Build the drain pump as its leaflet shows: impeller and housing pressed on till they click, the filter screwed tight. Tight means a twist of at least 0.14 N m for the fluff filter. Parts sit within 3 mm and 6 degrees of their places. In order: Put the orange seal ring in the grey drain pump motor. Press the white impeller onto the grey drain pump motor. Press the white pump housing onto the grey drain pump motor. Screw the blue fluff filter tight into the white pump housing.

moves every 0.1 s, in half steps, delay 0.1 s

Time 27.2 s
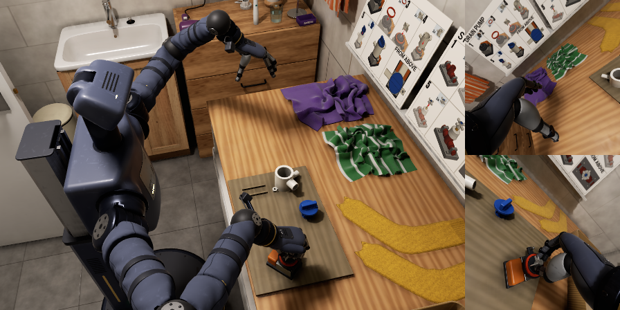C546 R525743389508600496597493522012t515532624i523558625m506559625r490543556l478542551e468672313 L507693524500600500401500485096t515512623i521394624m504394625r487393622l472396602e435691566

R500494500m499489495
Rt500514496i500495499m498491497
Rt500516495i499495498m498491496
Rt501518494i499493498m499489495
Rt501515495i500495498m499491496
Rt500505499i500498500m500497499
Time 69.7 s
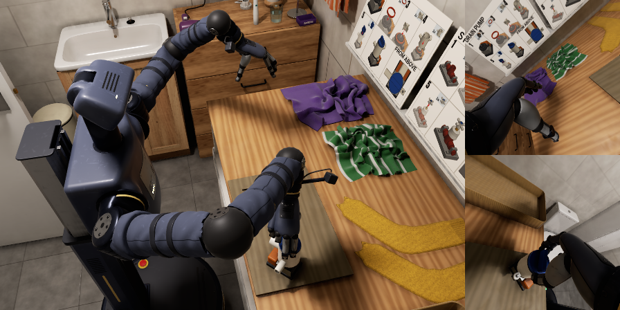C546 R524730388500600498485498401051t515513624i523579625m505579625r490543556l478542551e490657351 L507693524500600500401500485096t515512623i521394624m504394625r487393622l472396602e435691566

R500494500500496500500t500498500i500503500m500503500
R500496500500476500500t500497500i500504500m500504500
R499498502500450500500t500493500i500508500m500508500r500499502l500499501e484488483
R500500500500420500500i500506500r500500504l500498504
R498498499500400500500t500497500m501504500r500499504l500499503
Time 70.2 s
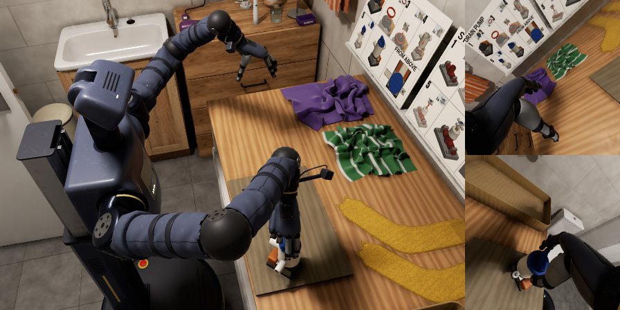C546 R525729389500600498510498401065t515506625i524587625m505586625r490543557l478541552e487656347 L507693524500600500401500485096t515512623i521394624m504394625r487393622l472396602e435691566

R498500499500390500500r500497504l501499506e459504426
R498500499501390498500r500497504
R498500499500388500500r500499505l501499504
R500500500500388500500e443568390
R501500498500392500500r500500502
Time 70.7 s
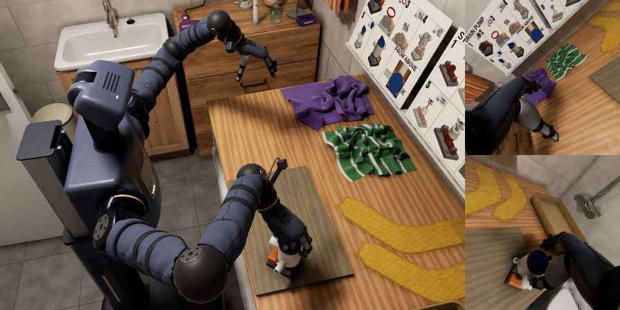C546 R524729389501600499590499456068t515505625i524588625m506588625r490540564l479539559e474663323 L507693524500600500401500485096t515512623i521394624m504394625r487393622l472396602e435691566

R500502496502394501500r500500501
R501500498503400499500e439562432
R500500500503406499500
R500500500502412501500
R501500498502416501500
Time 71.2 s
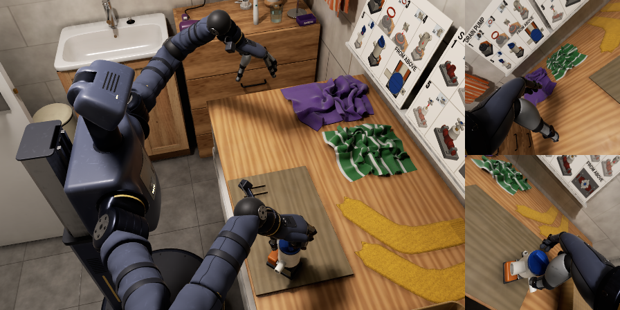C546 R524729389501600500589499545068t515505625i524588625m506588625r490540566l479539560e461679307 L507693524500600500401500485096t515512623i521394624m504394625r487393622l472396602e435691566

R504500498502418501500e498532492
R503500499502416501500e516538501
R500502500502412501500e531540510
R500502500502408501500
R501502498500400500500
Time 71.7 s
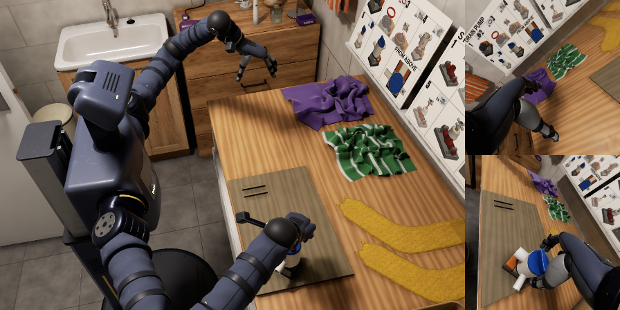C546 R524729389500600501540499592068t515505625i524588625m506588625r490540566l479539560e464686307 L507693524500600500401500485096t515512623i521394624m504394625r487393622l472396602e435691566

R502498501500392500500
R501500503500388500500
R501500503500392500500
R500500500500412500500
R500500500499436502500e542492547
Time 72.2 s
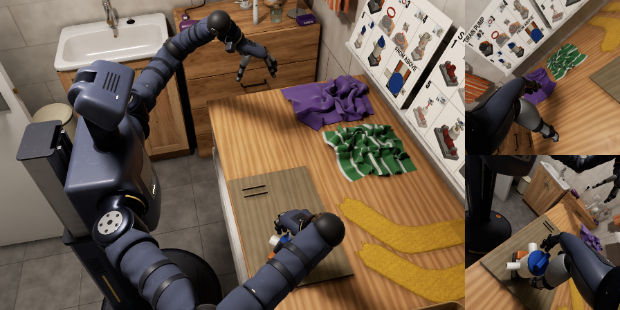C546 R524729389499600502448498585068t515505625i524588625m506588625r490540566l479539560e481688320 L507693524500600500401500485096t515512623i521394624m504394625r487393622l472396602e435691566

R498500499497466501500
hold
hold
hold
hold
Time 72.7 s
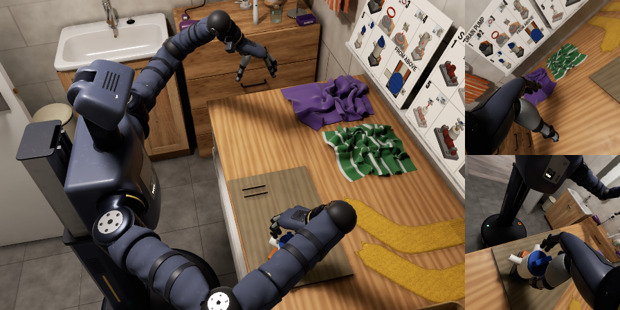C546 R524729388499600501425499566068t515505625i524588625m506588625r490540566l479539560e486687326 L507693524500600500401500485096t515512623i521394624m504394625r487393622l472396602e435691566

R502502501t500501500i500497500m500498500
Rt500504500i500494500m500495500
R500500500502500501500i500494500m500495500
Rt500504500i500494500m500495500
Rt500504500i500495500m500495500
Rt500504500i500495500m500495500
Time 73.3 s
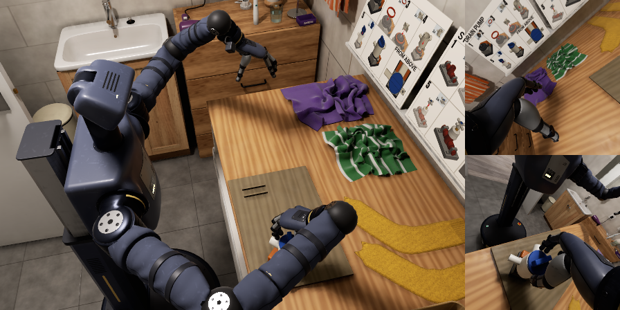C546 R524729389498600501425498566057t515509625i524581625m506582625r490540566l479539560e486687326 L507693524500600500401500485096t515512623i521394624m504394625r487393622l472396602e435691566

R500502500t500504500i500500501m500495500
R501502498500504500500t500501500i500499500m500499500
R501504498500526500500t500511499i500494500m500495499r500500499l500500499
R501508498500554500500t501522497i499488498m500490497r500500497l500500497
R499508497498586499500t502529494i498485497m499486496l501500497
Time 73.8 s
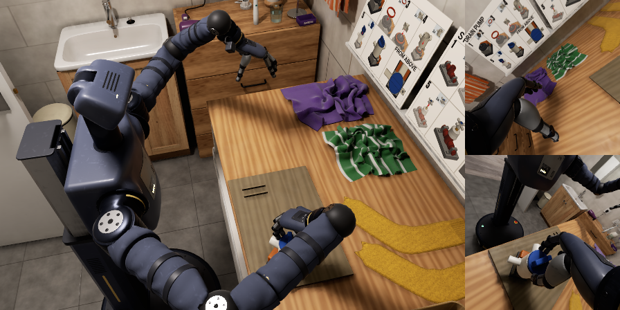C546 R525729389498600501439498579051t515513624i524579626m506579625r490540564l479539558e483688322 L507693524500600500401500485096t515512623i521394624m504394625r487393622l472396602e435691566

R499508497498606499500r500500497e424504430
R501508498500612500500t503530494i498484498m500485497r500500497l501501497e419500434
R501508498500610500500t503529494e424500444
R500506500500604500500r500500497l500500498e440500461
R500508500501594498500r500501497l500500498
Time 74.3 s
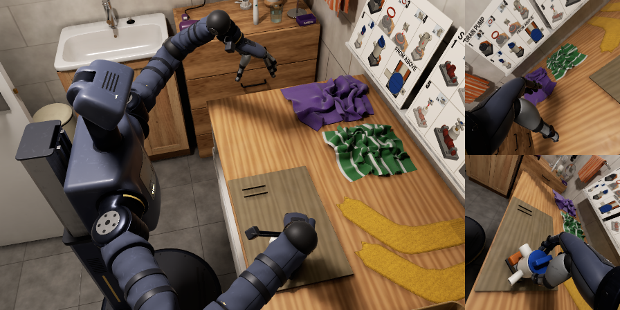C546 R525730389500600501531499595050t515513624i524578625m506578625r490540560l479540554e465688308 L506693524500600500401500485096t515512623i521394624m504394625r487393622l472396602e435691566

R498508499500590500500
R498508499500588500500
R500508500500588500500i498484497r499501498l500501499
R500508500499590502500
R500508500499596502500
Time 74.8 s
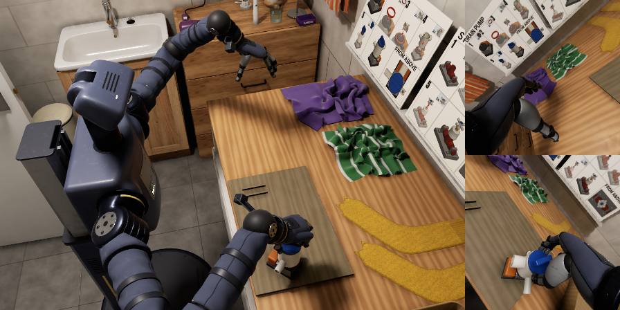C546 R525730389501600501586498551050t514513624i524578625m506578625r490541557l479540552e462687306 L507693524500600500401500485096t515512623i521394624m504394625r487393622l472396602e435691566

R499508502499600502500t504529494r500501499l500501499
R499508502499608502500e575456562
R499508502499616502500e585450583
R499508502497618501500e586456597
R499508502496616502500e573448603
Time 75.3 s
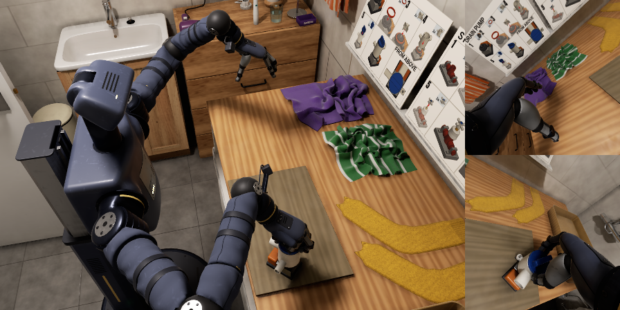C546 R525730388502600501591499458050t515513624i524578625m506578625r490542556l478541551e477678318 L507693524500600500401500485096t515512623i521394624m504394625r487393622l472396602e435691566

R501508503498602503500e547428599
R499508502498586503500e525424586
R499506502499568502500e518452567
R499506502499556502500e514472551
R499508502499550502500t506529494r500501500e511478544
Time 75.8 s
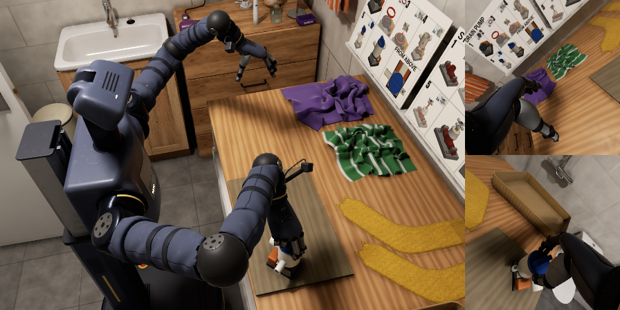C546 R525730388501600499533499406050t513513624i524578625m507579625r490542556l478541551e488663340 L507693524500600500401500485096t515512623i521394624m504394625r487393622l472396602e435691566

R499506502499548502500e511488535
R499506502501548503500t508529494m499484496e512494531
R499508502501546503500e506486532
R499506502499530502500t510529494e503486525
R499506502500514500500
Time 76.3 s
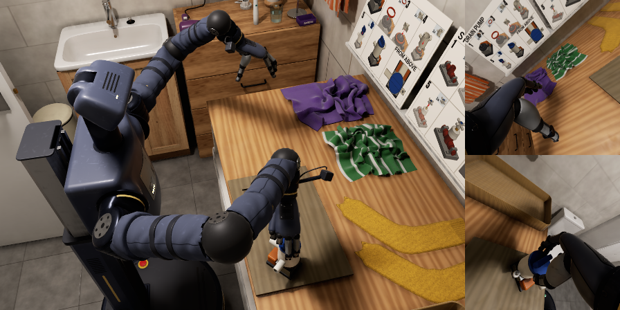C546 R524730389500600498492498400050t511513624i525578625m506579625r490543556l478541551e490657350 L507693524500600500401500485096t515512623i521394624m504394625r487393622l472396602e435691566

Rt512530494
hold
Rt508523496i498488498m500488497
R500502500499496502500t503508500i499496500m500496500
R499498502499492502500t500499500i500501500m500501500
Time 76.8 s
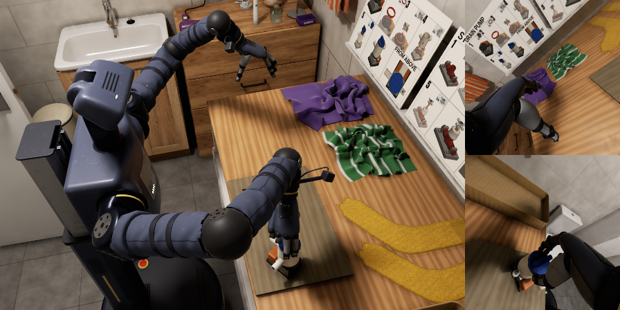C546 R524730389500600499491499400050t513513624i524578625m506579625r490543556l478541551e490657350 L507693524500600500401500485096t515512623i521394624m504394625r487393622l472396602e435691566

R499498502502494501500t500498500i500502500m500502500
R499494502t499497500i500503500m500503500
R499472502500500500500t500496500i500504500m500504500
R499448502498498499500t501490500i500512500m500511500r500499502l500499501e483472501
R491430499500486500500t502489500i499512500m500512500r500498506l501498505e465450500
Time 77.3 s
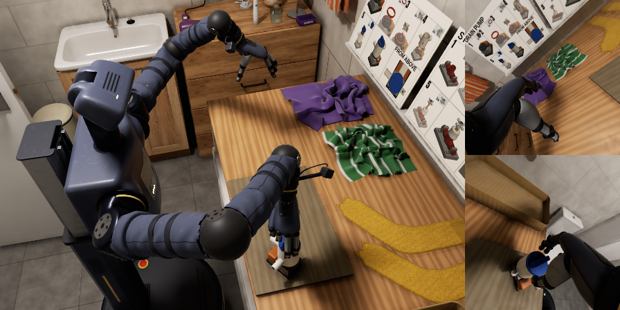C546 R524726389500600499495499400060t512508624i524583625m506583626r490543556l478541551e489656349 L507693524500600500401500485096t515512623i521394624m504394625r487393622l472396602e435691566

R480424497500470500500t502493500r500499504l500499504e452446490
R472436497500452500500l500499503e452462471
R465454495500442500500r500500502l500500502e456480454
R464466494500436500500e456492445
R464468494500436500500r500500502l501500502e456500442
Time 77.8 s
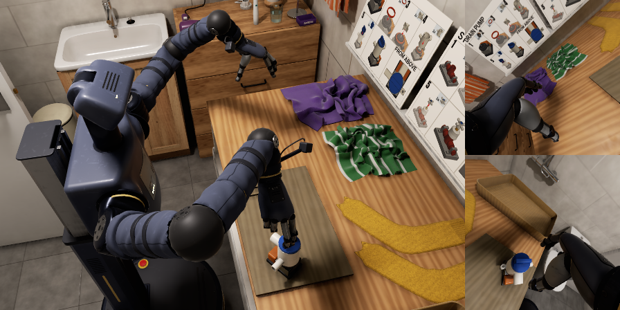C546 R517709388501600499538499408080t515499624i523594625m506594626r490541562l478540557e475646341 L507693524500600500401500485096t515512623i521394624m504394625r487393622l472396602e435691566

R463468496500436500500r500500502e455506440
R462468498500436500500r500500502l500500502
R463470496500440500500r500500502l500500502
R470474496500448500500
R483486497500468500500r500499501
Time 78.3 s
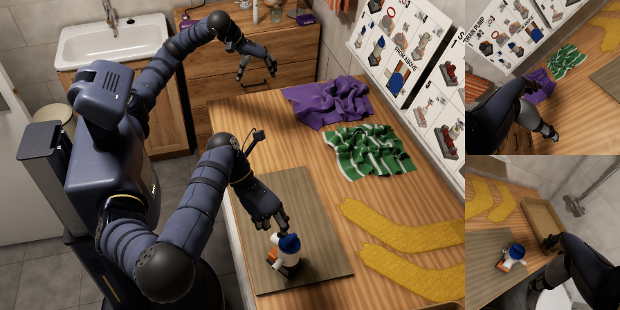C546 R508701387501600500581499442080t515499624i523594625m506594626r490541565l478539559e464650325 L507693524500600500401500485096t515512623i521394624m504394625r487393622l472396602e435691566

Rr500499501
hold
R501500503
hold
hold
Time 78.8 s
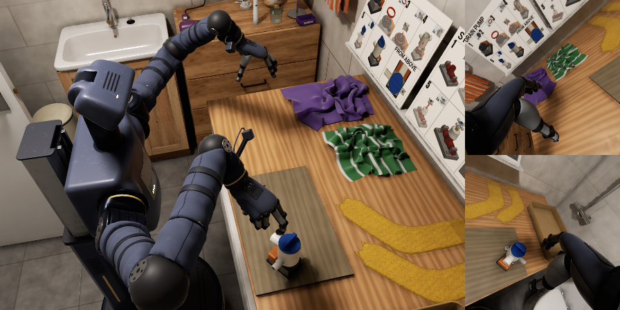C546 R507701388501600500584499446080t515499624i523594625m506594626r490540566l478539560e463651323 L507693524500600500401500485096t515512623i521394624m504394625r487393622l472396602e435691566

hold
hold
hold
hold
hold
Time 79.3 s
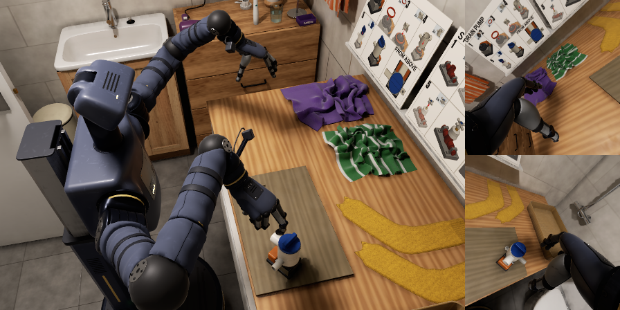C546 R507701387501600500584499446080t515499624i523594625m506594626r490540566l478539560e463651323 L507693524500600500401500485096t515512623i521394624m504394625r487393622l472396602e435691566

hold
hold
hold
hold
hold
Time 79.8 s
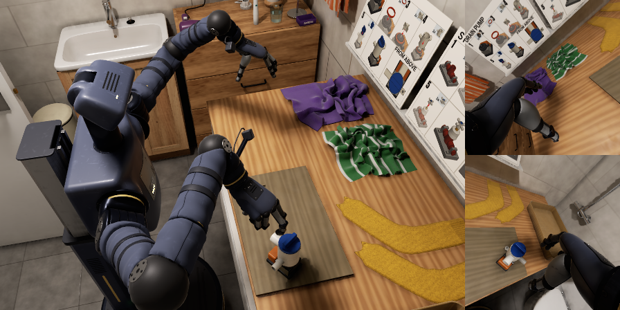C546 R507701387501600500584499446080t515499624i523594625m506594626r490540566l478539560e463651323 L507693524500600500401500485096t515512623i521394624m504394625r487393622l472396602e435691566

done
